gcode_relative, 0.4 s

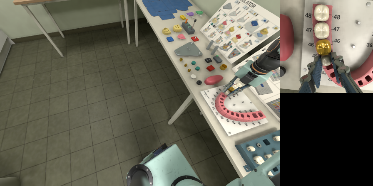R 532 228 72, 0 0 -100, 17 -99 0, 23. Base. Camera -48 192 614, 24 43 -87, 87 -49 0

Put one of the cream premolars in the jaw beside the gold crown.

G91 G1 X-0.3 Y0.2 Z-0.3 A0.2 B0.2 C-0.5 S37.8
